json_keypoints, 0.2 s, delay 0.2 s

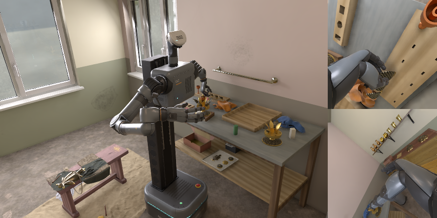R 440 -343 456, 20 98 -6, 98 -20 -2, 96, tips 17 -10 123, 28 100 125, 6 105 125, -18 104 121. L -112 729 73, 53 51 -68, 23 69 69, 24, tips 17 -26 123, 25 -67 124, 6 -67 125, -13 -40 66. Base. Camera 1044 -1224 933, -61 68 -41, 76 65 -7
{"right": {"points": [415.7, -460.5, 463.5, 382.8, -331.5, 457.0, 496.4, -354.8, 455.2], "thumb": [16.7, -10.4, 122.6], "index": [28.4, 99.7, 125.5], "middle": [5.6, 104.7, 124.9], "ring": [-17.7, 104.3, 121.1]}, "left": {"points": [-175.9, 668.7, 154.3, -107.2, 744.6, 87.9, -117.4, 714.3, 57.5], "thumb": [17.1, -26.3, 123.4], "index": [25.3, -67.0, 124.4], "middle": [5.6, -66.8, 124.8], "ring": [-13.1, -40.3, 66.4]}, "base": [0.0, 0.0, 0.000]}

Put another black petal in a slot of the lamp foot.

{"right": {"points": [415.8, -460.6, 463.4, 382.9, -331.6, 456.9, 496.5, -354.8, 455.1], "thumb": [16.9, -11.1, 122.1], "index": [28.7, 104.1, 123.8], "ring": [-18.0, 104.8, 121.1]}, "left": {"points": [-173.4, 680.4, 144.7, -107.7, 751.5, 72.5, -114.0, 732.5, 53.3], "thumb": [17.2, -35.0, 124.0], "index": [24.1, -58.6, 125.0], "middle": [5.6, -57.1, 124.9], "ring": [-13.2, -40.3, 66.5]}}
